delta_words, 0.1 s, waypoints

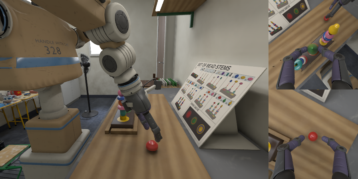R 47 220 336, 36 92 14, 37 -1 -93, 49, tips 0 -33 146, 0 33 147. L -51 105 572, 40 84 -37, -69 1 -72, 26, tips 0 20 145, 0 -23 146. Base. Camera 300, -1 25 97, 100 2 0

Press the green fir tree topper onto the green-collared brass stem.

R right 0 open 1t500500500i500501500 L left 1 down 7 tipaway 0 close 14t500482493i500528489 B500500500
